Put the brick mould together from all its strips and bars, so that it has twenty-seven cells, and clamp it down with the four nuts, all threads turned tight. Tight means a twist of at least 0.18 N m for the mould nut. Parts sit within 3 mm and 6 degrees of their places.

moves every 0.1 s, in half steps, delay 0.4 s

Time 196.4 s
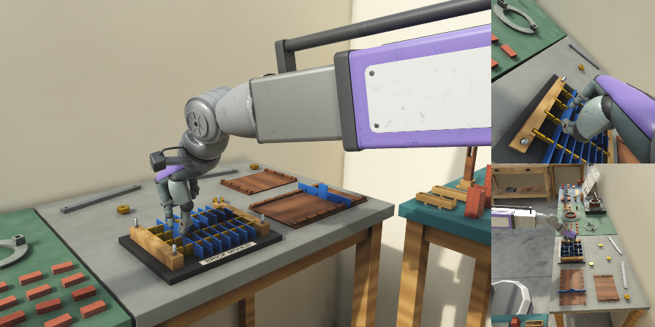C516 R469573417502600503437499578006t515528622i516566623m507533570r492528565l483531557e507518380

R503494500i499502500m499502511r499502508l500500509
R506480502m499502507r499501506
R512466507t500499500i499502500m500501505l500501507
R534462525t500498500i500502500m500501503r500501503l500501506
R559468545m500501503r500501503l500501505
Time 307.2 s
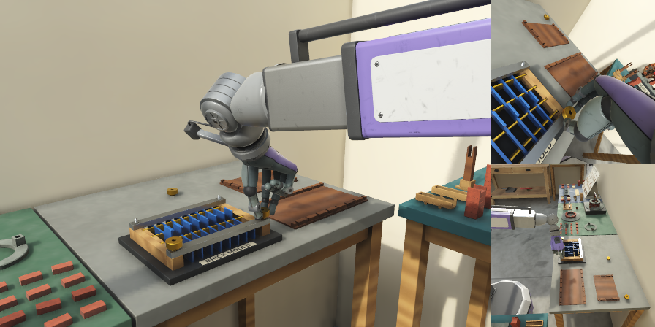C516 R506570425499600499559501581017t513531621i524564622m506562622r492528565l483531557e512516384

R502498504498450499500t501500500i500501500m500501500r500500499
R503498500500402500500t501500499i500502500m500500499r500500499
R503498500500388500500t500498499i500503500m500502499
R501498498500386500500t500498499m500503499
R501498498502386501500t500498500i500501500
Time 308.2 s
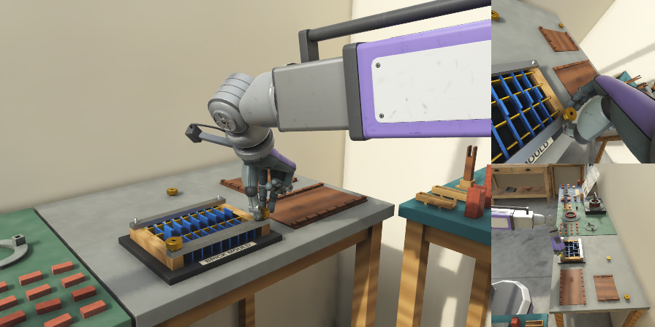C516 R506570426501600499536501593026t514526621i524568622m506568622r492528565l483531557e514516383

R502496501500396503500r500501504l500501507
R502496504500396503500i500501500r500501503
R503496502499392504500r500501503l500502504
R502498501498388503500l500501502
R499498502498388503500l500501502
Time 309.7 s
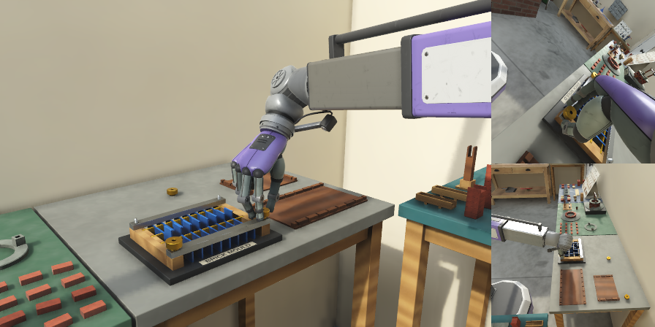C516 R506570426499600501446500416025t515528622i524567623m506567623r492531578l482532570e532516427

R503498500500500500500t501514495i499492498m500493498l502499496
R503498500500526500500t501514495i499491498m500493498r500499496l502500496
R503496500500570500500r500499496l502500496
R503496500500600500500t502513496i498491498r500499496l501499496
R501498498502610501500r500499496l501499496
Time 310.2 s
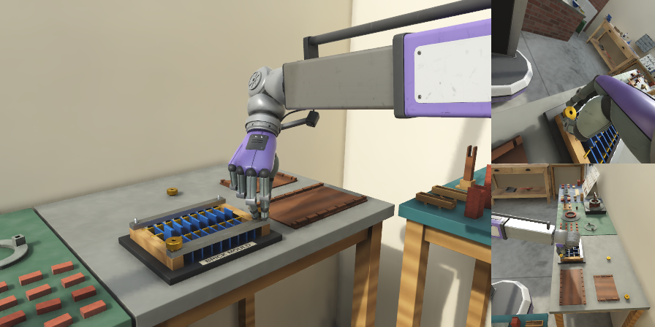C516 R506570426500600500471500404018t515531621i524565623m506564622r492531576l482531567e523516432

R501498498502614501500r500499496l500499496
R501496498502614501500
R503498500502610501500r500499496l500500498
R503498500502612501500
R501498498502610501500t503514495r500500496l500501499
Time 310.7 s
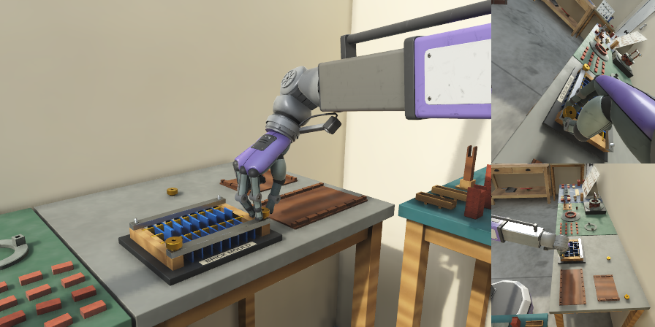C516 R506570426500600500415500447017t515531621i524564623m507563623r492529571l484530561e536516424

R501498498503612500500
R501498498503610500500
R500498500503604500500r500500497
R500498500501602498500
R500498500501604498500
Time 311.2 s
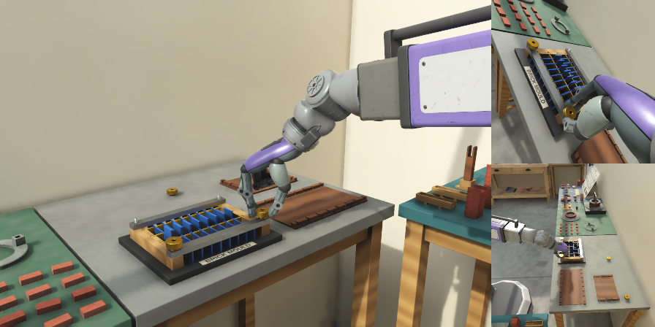C516 R506570425500600499410501543017t515531622i524564623m507563622r492528566l483531557e545516399

R500498500501606498500
R502498501502610497500
R500498503502610497500
R500496503501612498500
R502496501500612497500
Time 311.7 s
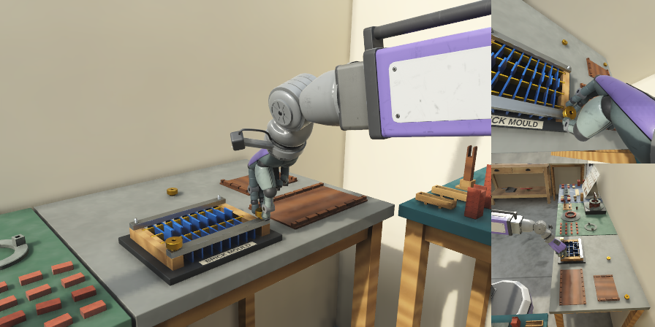C516 R506570425499600498482501598017t515531621i524564623m507563622r492528565l483531557e533515381

R502498501500612497500
R502498501498612496500t502509497i499495499m500497499l501500500
R502496501497612498500t500502500i500499500m500499500r500500499l501500500
R502496501497580498500t500499500i500501500m500501500r500500501l500500501
R502498501500498497500r500500501l500500501
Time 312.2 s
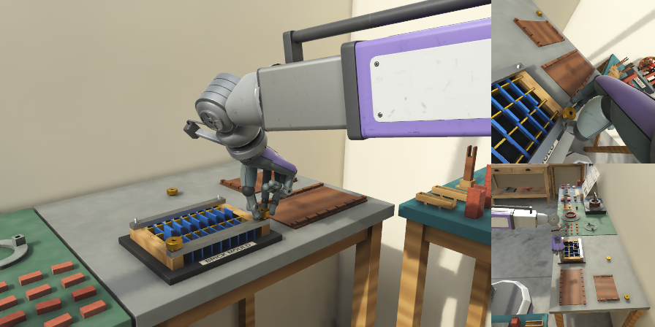C516 R506570425499600500572501569017t515531622i524563623m507563622r492528565l483531557e510516385

R503498500498426499500t501500500i500501500m500501500r499500500
R502496497498392499500t501499500i500502500r500500499
R501496498500388500500t500496500i500504500m500504500
R503498500502388501500t500496499i500504500
R503498500502388501500r500501500
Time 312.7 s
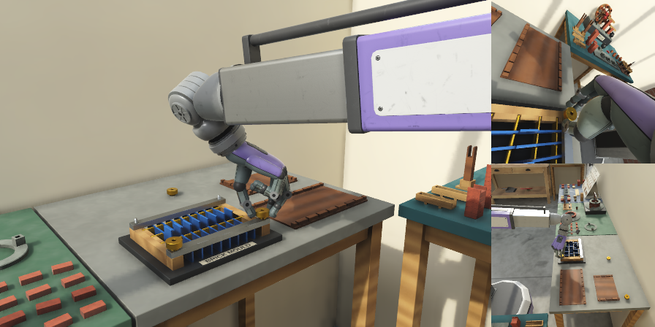C516 R506570426500600500596500528021t514528622i524564623m507565623r492528566l483531557e498516399

R503498500502386501500t500499500m500502500r500500503l499501504
R503498500502386501500t500500501i500501500r499502506l499501506
R503498500502390501500r499501508l500501510
R503496500500394503500t501501500l500500506
R503496500500396503500r500500505l500500503
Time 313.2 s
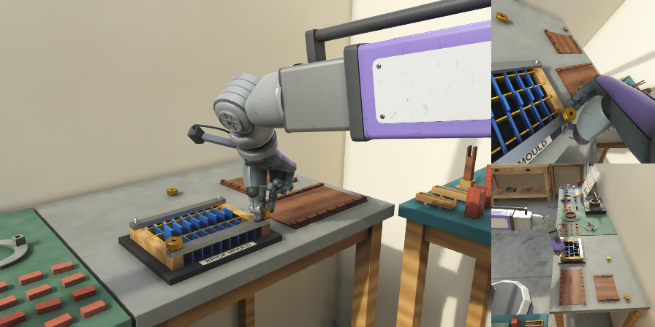C516 R506570426500600499529501596030t514524621i524569623m507569623r492529566l483531557e516516382

R503498502500398503500r500501503l500501502
R503498502500394503500r500501503l500501505
R502498501500390503500r500501502
R500496500499386502500
R499496502498388503500
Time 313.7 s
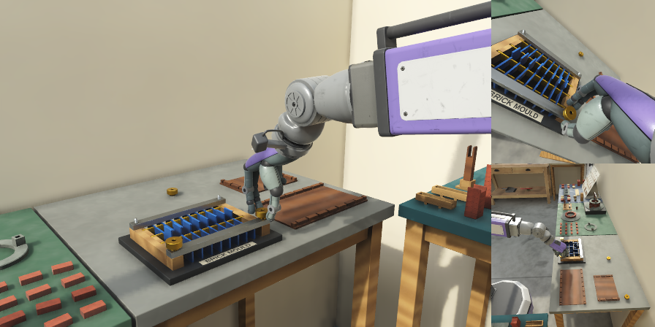C516 R506570425501600500438501579030t515525622i524570623m507570623r492530575l482532566e538515384

R499498502498386503500
R502498501497386500500
R502498501497386500500
R502496501497388500500t500501500i500498500m500498500
R500496500497386500500t500504500i500495500m500495500
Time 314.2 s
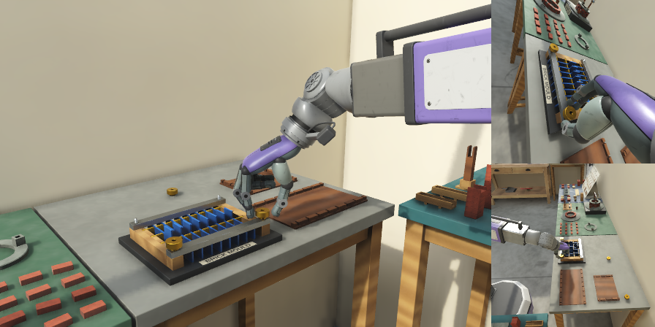C516 R506570426500600501400500493029t515525622i524570623m507570623r492531578l482532570e545516406

R500496500498394499500m500495500
R500498500498432499500t500504500i500495500m500495500
R501498498497472498500t500504500i499499500m500499500
Rt499500500i499498500m500499500
Rt500505498i499496499m500496498r500500498l501500499
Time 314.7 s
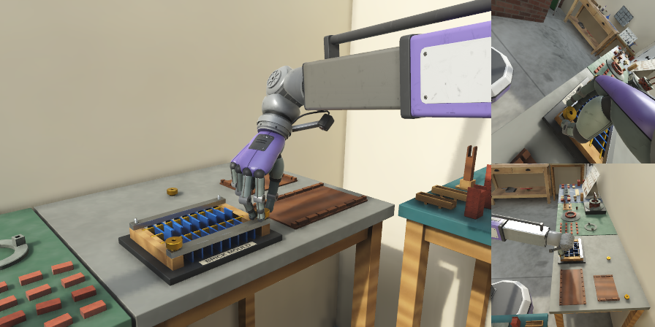C516 R506570426499600501452500412024t515527622i524567623m507567623r492531578l482532570e531516428

R503498500500508500500t501511496i499493498m499492497r500499496l501499496
R503498500500544500500t502514495i499492498m499491496l502499496
R503496500500584500500r500499496l502499496
R503496500502606501500m500492497r500499496l502500496
R503496500502612501500i499492498m500493498r500499496l501499496
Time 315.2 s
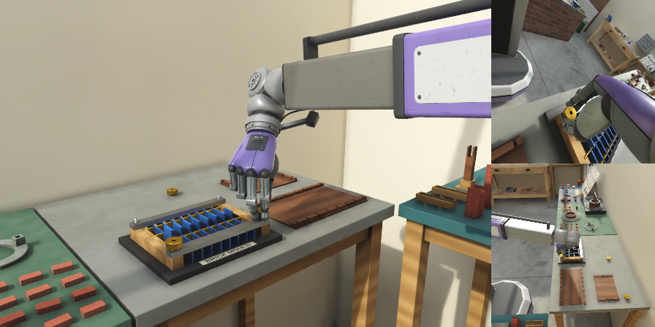C516 R506570425500600500471500404020t515530622i524564623m507565623r492531578l482532570e523517432

R503496500500612503500r500499496l501499496
R501496498500612503500r500499496l500499496
R501496498502614501500
R501496498502612501500r500499496l500500498
R501498498502612501500r500499496l500501498
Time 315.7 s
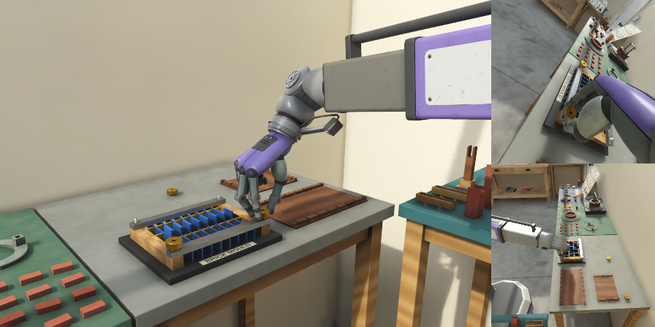C516 R506570426501600500416501445017t515531621i524564623m506563622r492530572l484531563e538516422

R503498500503612500500
R501496498503608500500
R500496500503602500500r500501497
R500496500503604500500
R500496500501606498500
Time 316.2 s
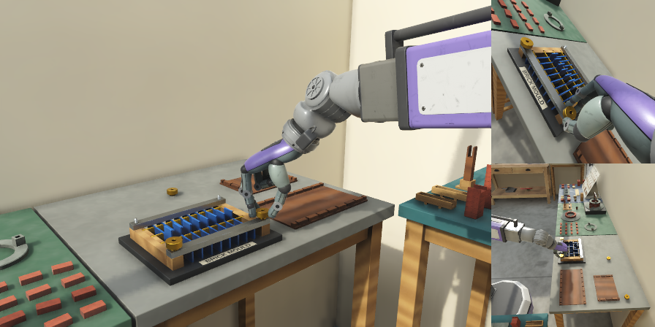C516 R506570426500600499409501541017t515531621i525563623m506563622r492528567l483530558e545516397

R500496500501608498500
R500496503501612498500
R500496503501612498500
R502496501501612498500
R502496501500612497500
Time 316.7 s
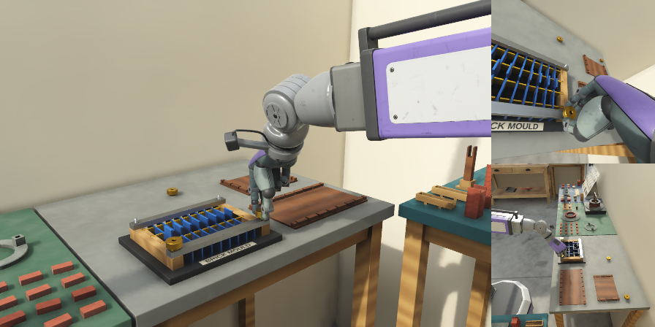C516 R506570425500600499489501599017t515531621i525563623m506563623r492528565l483531557e532515381

R502496501500612497500t502512496i498494499m500495498
R502496501500612497500t501506498i499497499m500498499r500500499
R502496501500608497500t501500500i501500500m500501500r500500501
R502496501498548499500t500499500i500501500r499500500
R502496501498464499500i500501500m500501500r500500499
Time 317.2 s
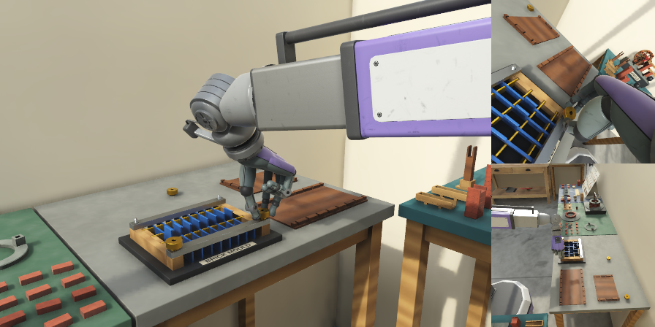C516 R506570425499600500578501563017t514530621i524563622m506562622r492529565l483531557e508516386

R503496500498408499500t500499500i500501500r500500499
R501498498500390500500t500498500i500502500m500501500
R501498498500388500500t500497500i500503500m500503500
R504498498502388501500i500503500
R504496498502386501500i500503500m500504500r500500503l500500503
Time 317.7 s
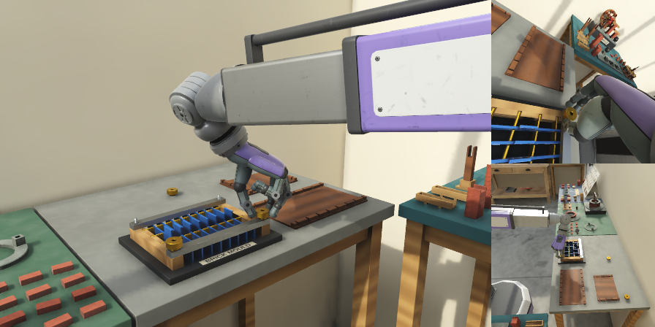C516 R506570426500600500593500535021t514528621i525564623m505565623r492528565l483531557e498516398

R503496500502388501500r499501506l500499506
R503498500502390501500t501500500i499502500m501502500l499500509
R503498500500392503500l500500505
R503498500500394503500i499501500r500501503l500501503
R503496502502396504500r500501503l500501502
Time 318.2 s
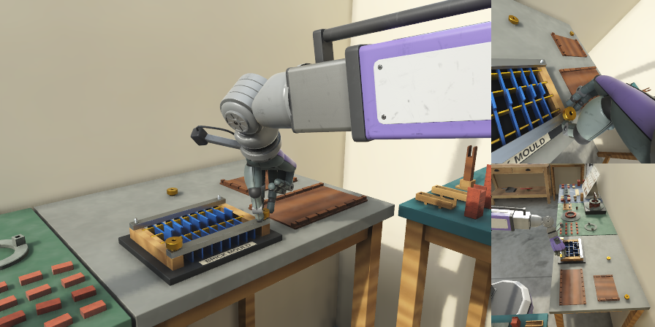C516 R506570425501600499521501598028t514525621i525568623m506569623r492528567l483531558e518516381

R503496502500396503500i500501500r500501503
R500496503500394503500r500501503l500501502
R499498502498388503500r500501503l500501505
R502498501498386503500
R502498501498386503500
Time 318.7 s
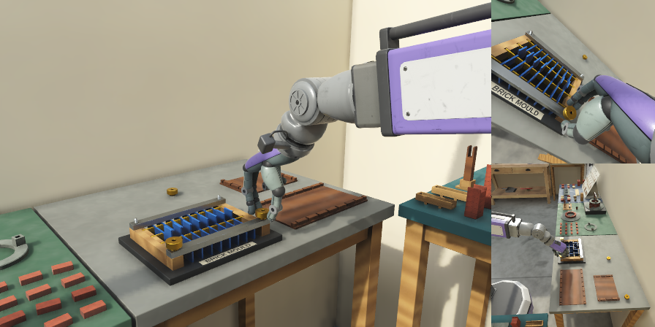C516 R506570425501600500433501574029t515525621i524569623m506570623r492530574l482531565e539515385

R502498501498388503500
R500496500499388502500
R502496501497388500500
R502498501497388500500t500502500i500499500m500497500
R499498502498388499500t500504500i500497500m500495500
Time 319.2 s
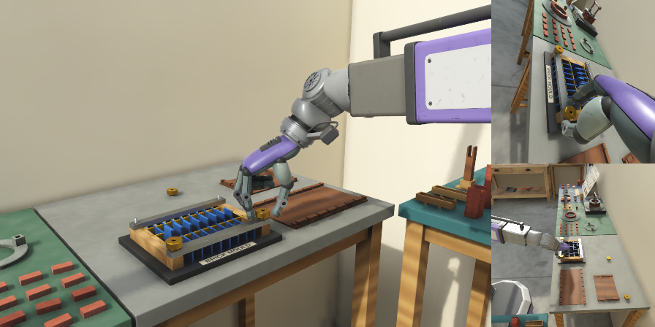C516 R506570425500600501401500485030t515525621i524570623m507570623r492531578l482532570e545516408

R500496500498408499500m500495500
R500496500498448499500t500503500i500497500m500495500
Rt500503501i500497501m500500499
R503498500498498499500i500497500
Rt500499500i500497500m500498499
